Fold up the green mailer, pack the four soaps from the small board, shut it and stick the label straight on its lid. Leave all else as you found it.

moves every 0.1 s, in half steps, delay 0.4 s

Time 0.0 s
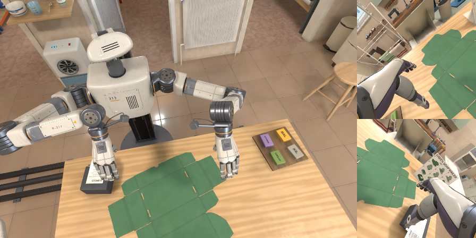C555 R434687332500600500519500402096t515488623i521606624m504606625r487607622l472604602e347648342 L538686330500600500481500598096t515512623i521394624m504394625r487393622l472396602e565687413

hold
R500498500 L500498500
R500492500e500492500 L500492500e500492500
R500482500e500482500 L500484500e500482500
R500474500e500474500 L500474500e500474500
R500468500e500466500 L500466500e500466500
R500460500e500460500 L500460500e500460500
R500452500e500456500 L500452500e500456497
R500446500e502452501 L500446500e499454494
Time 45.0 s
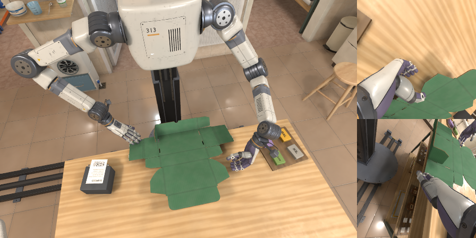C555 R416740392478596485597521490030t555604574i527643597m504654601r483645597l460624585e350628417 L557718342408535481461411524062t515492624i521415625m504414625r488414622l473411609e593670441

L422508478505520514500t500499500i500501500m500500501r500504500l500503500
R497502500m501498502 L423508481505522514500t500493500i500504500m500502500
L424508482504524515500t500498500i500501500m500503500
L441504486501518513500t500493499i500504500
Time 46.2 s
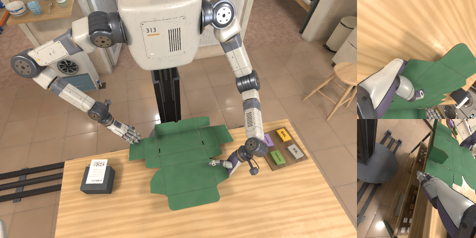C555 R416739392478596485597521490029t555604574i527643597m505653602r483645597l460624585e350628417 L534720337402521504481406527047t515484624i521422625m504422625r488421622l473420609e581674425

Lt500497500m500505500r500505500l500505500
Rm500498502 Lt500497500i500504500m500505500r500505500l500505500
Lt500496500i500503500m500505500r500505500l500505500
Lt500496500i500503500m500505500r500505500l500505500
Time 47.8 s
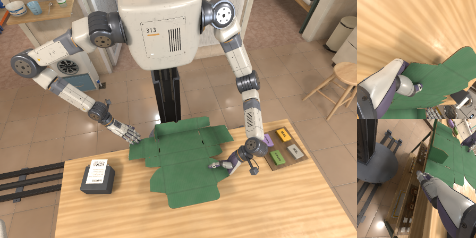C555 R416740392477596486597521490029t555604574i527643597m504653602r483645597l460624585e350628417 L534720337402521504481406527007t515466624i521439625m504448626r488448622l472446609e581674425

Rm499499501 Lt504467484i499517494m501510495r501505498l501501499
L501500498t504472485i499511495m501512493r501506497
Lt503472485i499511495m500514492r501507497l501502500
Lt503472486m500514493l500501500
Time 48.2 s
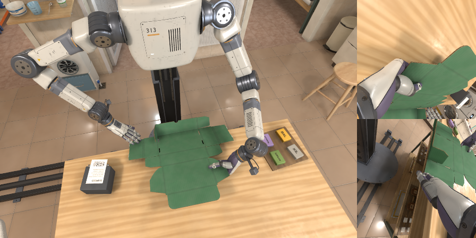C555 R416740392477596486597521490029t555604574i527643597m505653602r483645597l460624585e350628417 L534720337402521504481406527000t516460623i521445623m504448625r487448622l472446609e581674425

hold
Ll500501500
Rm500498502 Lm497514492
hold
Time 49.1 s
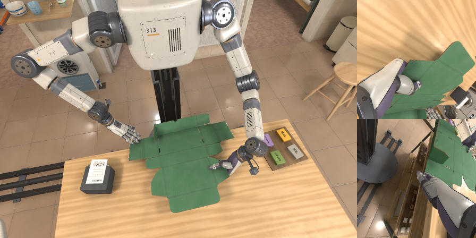C555 R416740392478596485597521490029t555604574i527643597m504654601r483645597l460624585e350628417 L534720337402521504481406527000t515459623i520446623m503449625r487450621l473449609e581674425

hold
R509460484503500502500m500498502
R522424467505500506500
R551418448510500510500
R574438440516500512500m500501498 Lt502473486i500514494m502512493r500501500
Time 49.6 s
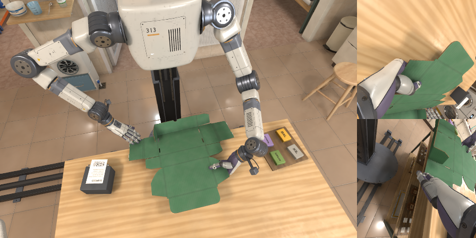C555 R416739392478596485597521490029t555604574i527643597m504654602r483645597l460624585e350628417 L534720337402521504481406527000t515459623i520446623m503449625r487450621l473449609e581674425

R588450438519498511500m500502498
R594456442519498511500
R602472463513498509500 Li500512494m498514492r501500500
R609490486508500506500
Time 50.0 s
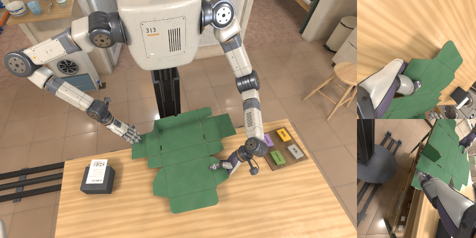C555 R423727385473596490596526491028t555604574i527643597m504652604r483645597l460624585e351628411 L534720337402521504481406527000t516459623i520445623m503450625r488453620l473449609e581674425

R612502503
R613508511 Lt501473486i501514494m501513493r500502499
R614510514
R617510513
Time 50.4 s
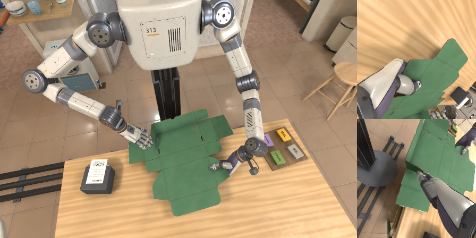C555 R443720376467594500594533496029t555604574i527643597m504654602r483645597l460624585e364650402 L534720337402521504481406527000t517459623i519446623m505449625r488452621l473449609e581674425

R617508513
R608510512 Lt500473486i499512494m501514492r500502499
R571524508
R528538503 L500500500500502500500
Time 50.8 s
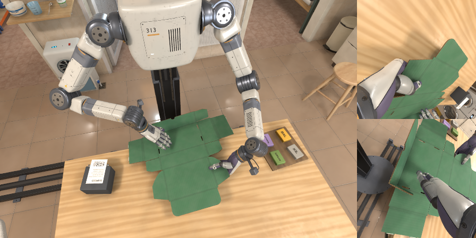C555 R466721378466594502594534496029t555604574i527643597m504654602r483645597l460624585e384667397 L534720337402521504481406527000t516459623i521446623m504449625r488452621l473449609e581674425

R502540501m500500499 L501504498491502499500
R497534500 L500506497484502498500i498511495r501505498
R497530500m500499501r500499501 L500504500480500497500
R496530502 L499500504478500496500
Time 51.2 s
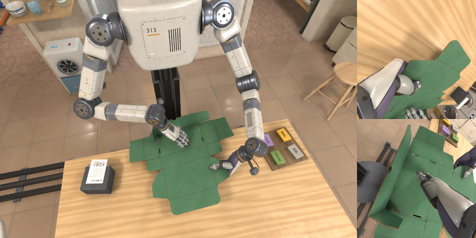C555 R484725380466594501594535496029t555604574i527643597m505654602r483645597l460624585e398675396 L534720337402521504481406527000t516459623i522447623m503449625r487450621l473449609e581674425

R496532502 L499500509478498496500
R496532502r500499501 L497500510481498496500
R496526502 L495492514482500497500
Rm501497504 L495484514481500499500
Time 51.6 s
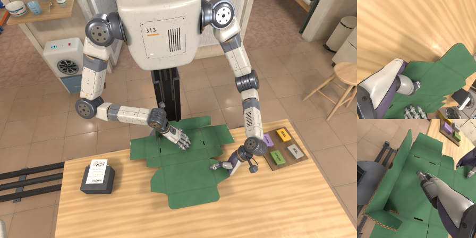C555 R484730380468595501595532495030t555604574i527643597m504655599r482645597l460624585e397675398 L534721337403523503480410539000t515460623i520447623m503449626r487449622l472448609e581675429

Rm501496505 L494478515481500499500
Rm502496506 L494480515482498497500t503473487m503516490r502507497l501502499
Rm502495506 L495486511
Rm502494507 L496492505497500500500
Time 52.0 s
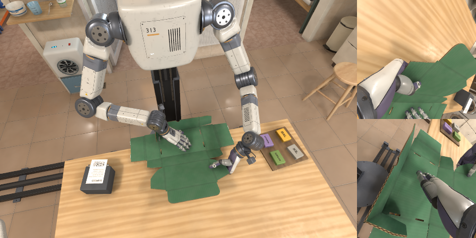C555 R484734380470595501595530495031t555604574i527643597m503656598r482644598l460624585e396675399 L534721339403526499477418552000t514460623i520447623m503448626r487448622l472448609e582676436

Rm502493508
hold
Rm502493508
Rm503492508 L496494502499498502500
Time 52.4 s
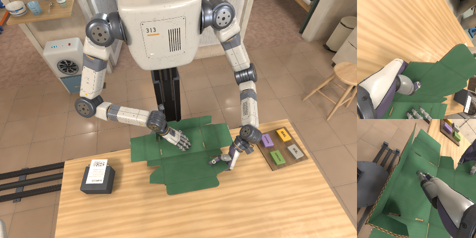C555 R484734380470595500595530495031t555604574i527643597m503656599r482644598l460624585e396675399 L534718341404528495475424561000t514460623i520447623m503448626r488448622l472448609e583676441

Rm503492509 L496488509491498499500
Rm503492509 L494484515484500498500
L494480518482500497500
Rm503492509 L494480518482500497500
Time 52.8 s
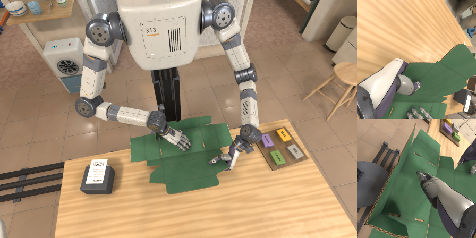C555 R484734380471596500595529495030t555604574i527643597m504655599r482644598l460624585e396675399 L534718341404528496476425561000t514460623i520447623m503448626r488448622l472448609e583676441

Rm503491509 L493482520481500499500
Rm503491510 L493484520481500499500
L495484521481500499500
L495484521481500499500
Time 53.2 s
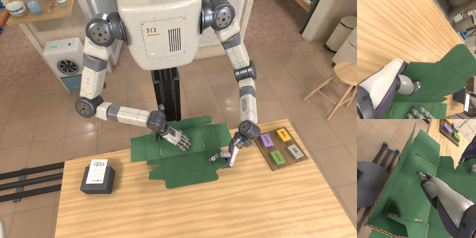C555 R484734380471596500595529495030t555604574i527643597m504655600r482644598l460624585e396675399 L533715344405529492474433569000t514460623i520447623m503448626r488448622l472448609e583676448

Rm502491509 L493484522481498499500
L493486522482498497500
L493486522482500497500
Rm501491509 L493488522480500497500t504473487i500510496m503517489l502502499
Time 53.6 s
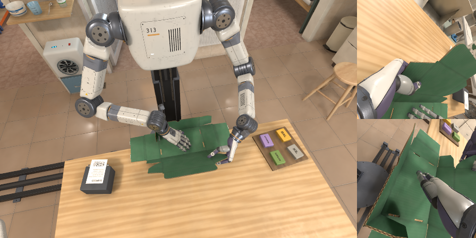C555 R484734380471596500595529495030t555604574i527643597m505654601r482644598l460624585e396675399 L533712347405529488473444579000t514460623i520447623m503448626r488448622l472448609e583676456

L493488522480500497500
L492490524481500499500
L492490524481500499500
L492492524482500497500l500501500
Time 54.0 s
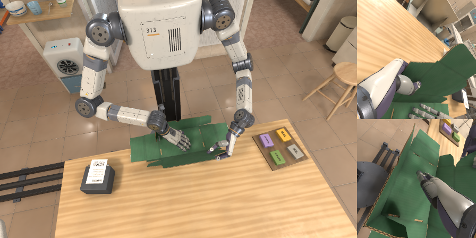C555 R485734380471596500595529495029t555604574i527643597m505654602r482644598l460624585e396675399 L532709351406530484472457585000t514460623i520447623m503449626r488448622l472448609e582676463

L492494524482500497500
L493494527481500499500
L493496527481500499500
Rm501491510 L493496527480500497500
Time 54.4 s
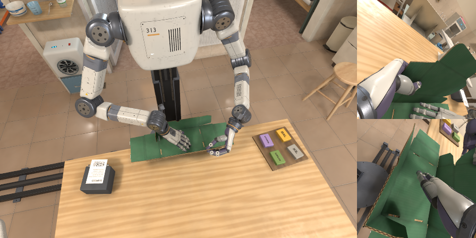C555 R485734380471596500596529495029t555604574i527643597m505653602r482644598l460624585e397675399 L532707356407529479471470591000t515460623i521447623m503449625r488449622l473449609e580675470

Rm500491510 L493498527481500496500
L491500526482500497500
Rm500491509 L493502527481500499500
L492510524481502499500t503474488
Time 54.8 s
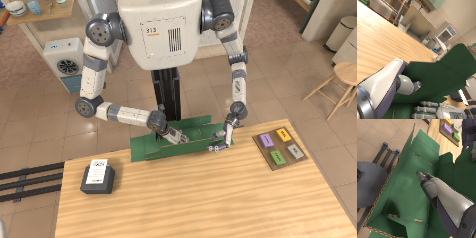C555 R485734380471596500596529495029t555604574i527643597m505654602r482644598l460624585e397675399 L531706360407528475470485594000t515460623i521447623m503449625r488449622l473449609e576675477

Rm501492508l501500500 L491520519478502496500
Rm501491509 L493526512482500497500
Rl499501498 L494524508491500499500
Rl499501498 Lt502471484m502511495r500504498
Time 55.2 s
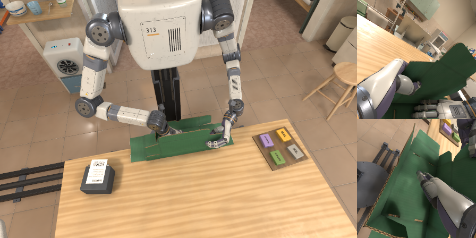C555 R485734380471596500596529495029t555604574i527643597m504653602r482644598l460624585e396675399 L530705365408526471470499595000t515460623i521447623m503449625r488449622l473449609e567676482

L495518504
hold
L494514505t498474486i499514494m499514493r501505497
L496514512
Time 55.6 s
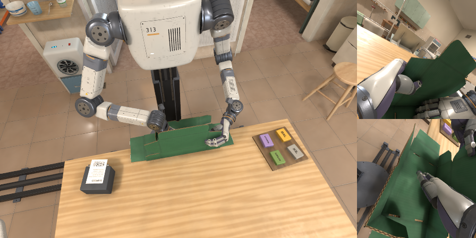C555 R484734380471596500595529495029t555604574i527643597m504654602r482644598l460622586e397675399 L530706366408524468470511595000t519458623i521446624m503449625r488450622l473449609e559678483

L497512518
Rl500501498 L498514516
Rm502491510l499501498
Rl498502497
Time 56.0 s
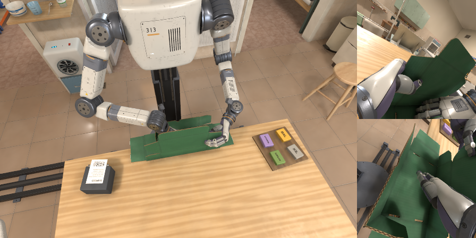C555 R484734380471596500596529495029t555604574i527643597m504654602r482644598l460622587e397675399 L530707367408524468470511595000t521456622i521444624m505447627r488449622l473449609e559678483

hold
Rm502492508l498503495 Lt497475487i498515493m501515491l501501500
R475494497506496509500m503492508l497503495
R440462491510492503500l497503495
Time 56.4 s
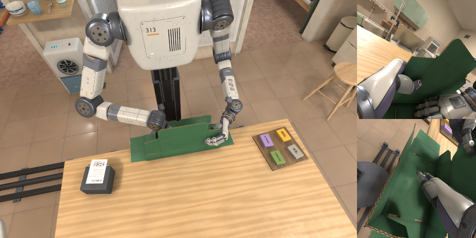C555 R484734380471596500596529495029t555604574i527643597m504654602r482644598l462621588e397675399 L529707368408524468470512595000t521456622i522444624m504447627r488448622l473449609e559678484

R408434487517498497500m502491508l499502496
R393426491524512495500m499501499l501500499
R388432497528526498500m498506494l500502497 Lt496476487
R387436499530534500500m498507493
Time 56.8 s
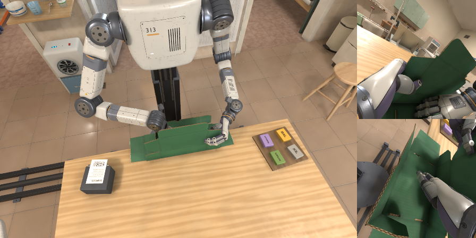C555 R481732380470595501595530498028t555604574i527643597m505651605r482644598l460622587e392673398 L529707368408524468470512595000t521456622i519444624m502447626r488449622l474449609e558678484

R388448500531540498500l499503497
R387468502534544498500m500502498
R391488507537548497500m500501499
R394500506537550497500l500501499 Lt495476487m503515491l499500500
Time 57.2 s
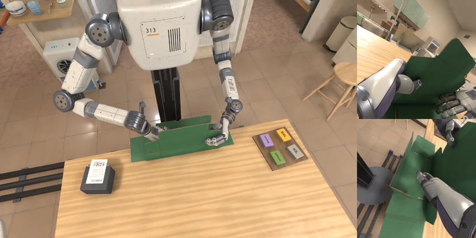C555 R460719379475595519596527492028t555604574i527643597m505650605r482644598l460621588e371657400 L529707368408524468470512595000t521456622i519444624m502448626r488449622l474449609e559678484

R407506499535550496500
R421506482535550496500l500499501
R452502450534546495500
R489496410532542494500
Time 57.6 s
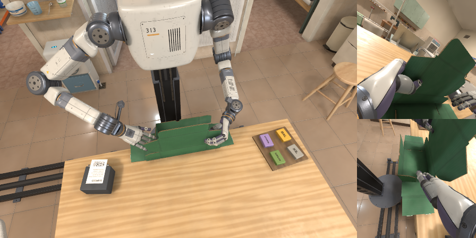C555 R438713381487587547590530469029t555604574i527643597m504653602r482644598l460623585e355637407 L529707368408524468470512595000t521456622i519444624m502448626r488449621l474449609e559678484

R530508405526534494500 Lt494477487i501515493m500516490l500499500
R564536433520522497500
R586556484510514500500
R596554525502514504500
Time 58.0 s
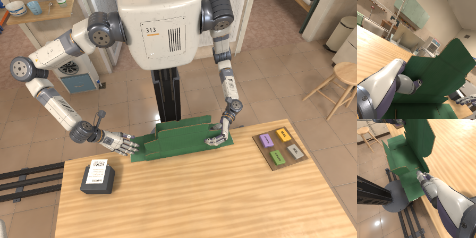C555 R426713375510573567577537449029t555604574i527643597m504653602r482644598l460623586e354634407 L529707368408524468470511595000t521456622i519444624m505447626r488449622l473449609e559678484

R578538539498512506500 Lt493477488i499514494r501505498l500501500
R541518525
L499512504
hold
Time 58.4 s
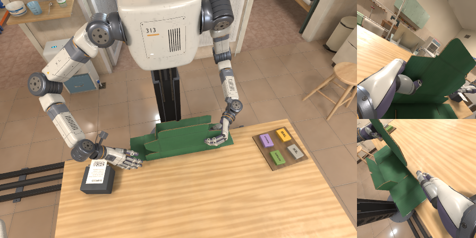C555 R439720365523564573569542441029t555604574i527643597m504653602r482644598l460623586e364650403 L529707368408524468470511595000t521456622i521445624m504448626r488449621l473448609e559678484

R500500500
hold
R499500504
R497500525 Lt492477488
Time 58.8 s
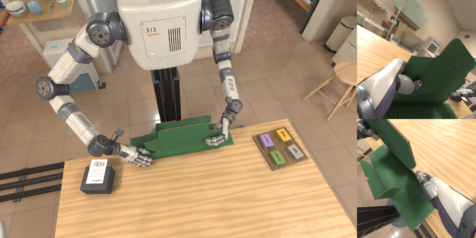C555 R447723370524565572566543438029t555604574i527643597m504653602r482644598l460623586e365652404 L529707368408524468470511595000t521456622i521444624m503448626r488449622l473449609e559678484

R494500545
R497500555
R505500554
R517500552
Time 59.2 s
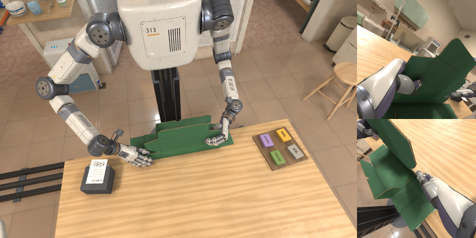C555 R447723370524565572566543438029t555604574i527643597m504653602r482644598l460623586e364651405 L529707368408524468470511595000t521456622i521444624m503448626r488449622l473449609e559678484

R526500546 Lt491478489i500517492m501511493l500499500
R536500539
R544500532
R548502523
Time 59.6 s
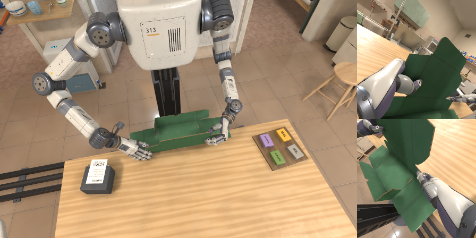C555 R447723381524566572566543438029t555604574i527643597m504653602r482644598l460623586e361648409 L529708369408525469470510595000t521456622i520443624m504452624r489454620l473449609e559678485

R551502515 Li498516492l500501499
R551500505
R554498497i502500500
R552496493 Lt489479489i501519491
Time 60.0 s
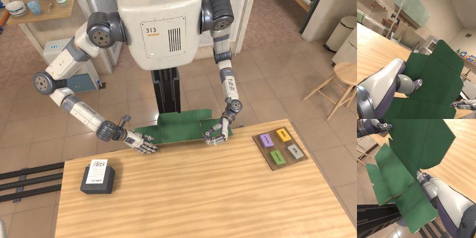C555 R454723389524565572566543438029t555604574i527643597m504653602r482644598l460623586e363652411 L529708369408525469471509595000t522456622i522443625m506452624r489454620l473448609e559678485

R552494493498496499500i504501499 Lt498476486i502516494m499509496
R549494491i506501499
R548494488i508501499
R541494485i509501499
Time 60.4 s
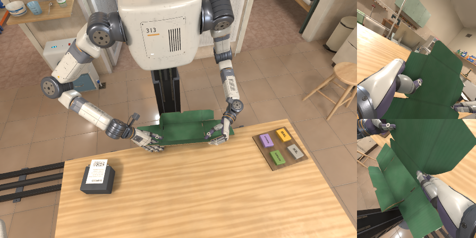C555 R463724389525565572564544437029t555604574i521643597m504653602r482644598l460623586e368658410 L531708369408525468470510595000t522454621i518442624m506451624r489454620l473449608e560677485

R533492482t499500500i508500500
Ri509500500
R521492495t501500500i509500500 Lt495482490i498520491
Rt499501500i509500500
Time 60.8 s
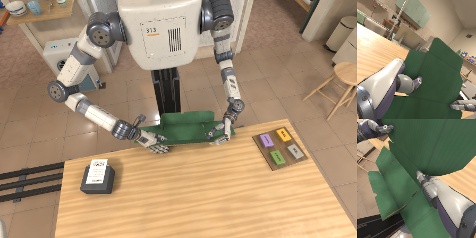C555 R470724387527565571562544436029t555604574i522644596m504653602r482644598l460623586e372662408 L532708369409524468469510595000t525450619i522439626m506449626r489454619l473449608e560677485

R518492503t501500500
R509492511t497502500i506500499
R497492520
R476494522t495502499i504501499
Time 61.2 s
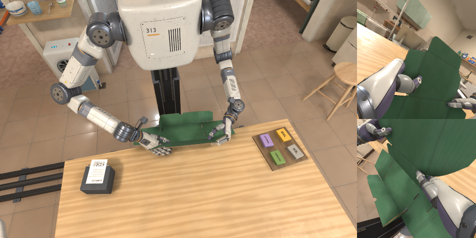C555 R471724385528564571562544435031t558603575i527644596m504653602r482644598l460623586e373663408 L533708368409524467468510594000t525448618i520438626m506449626r489454619l473449608e559677485

R459494519t493503500i502499501
R443498513t491504500i502498502
R434498509t491504500i501498501
R425496514t496501500i500499501 Lt495481489i501519493m499510494
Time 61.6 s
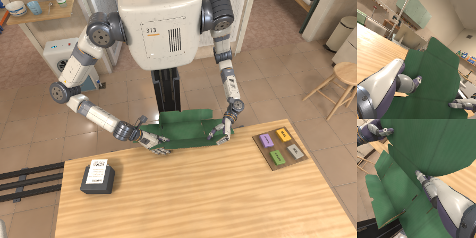C555 R470724388528565571563543436031t558603574i531644595m504653602r482644598l460623586e370660409 L531708369408524468469510595000t525448618i519438625m506449626r489454619l473449608e559677485

R416494523t499500500i499499501
R411488527t502499500i498499501
R413480521t506498500i498499502
R413474518i497500501
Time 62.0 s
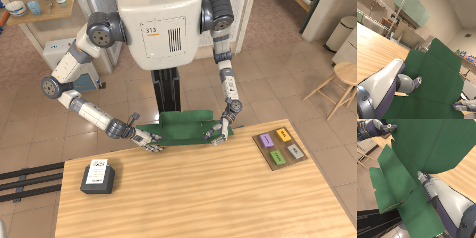C555 R458723390525565571565543438027t551606574i533643596m504653602r482644598l460623586e362651411 L529708369408525469471510595000t525450619i519439625m506450626r489454619l473449608e559678485

R421476514i497499502
R449486509i497500500 Lt496480488m500509495
R480494503i498501499
hold
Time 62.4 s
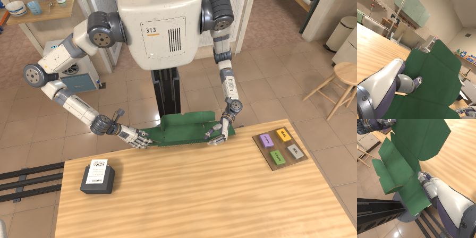C555 R440720395524566571566543438028t554605574i530643597m504653602r482644598l460623586e352634414 L529708369408525469471510595000t525450619i521439626m505450626r489454619l473449608e559678485

hold
hold
hold
hold
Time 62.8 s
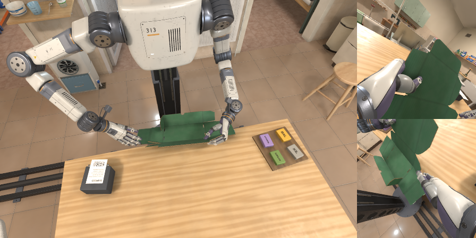C555 R431717396524566571566543438029t556604574i527643597m504653602r482644598l460623586e350626413 L529708369408525469470510595000t525450619i521439626m504450626r489454619l473449608e559678485

R499500502
hold
R499500502
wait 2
L501500496514502501500
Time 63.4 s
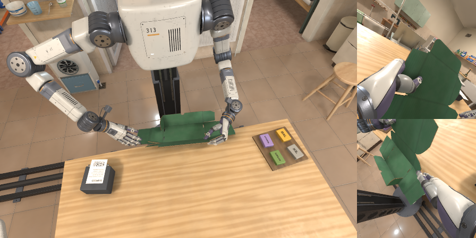C555 R431717396524566572566543438029t556604574i527643597m504653602r482644598l460623586e349626413 L529708369408525469470510595000t525450619i521439626m504450626r489454619l473449608e559678485

L501498491532504501500t496479487m500508495
R500500500 L504498488542504501500
L503500485544504500500
L503502482548504503500
L505504479550504502500m502510495
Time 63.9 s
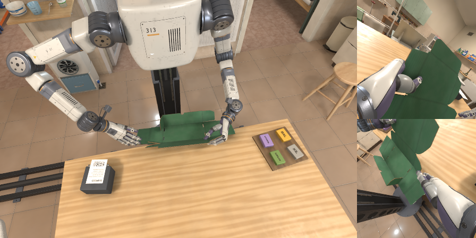C555 R431717396524566572566543438029t556604574i527643597m504653602r482644598l460623586e349626413 L529708368408527473472500596000t525450619i521440626m504450626r489454619l473449608e566676484

L505508476552504503500
L506510472552502503500
L507514470548500505500
L507516470544500505500
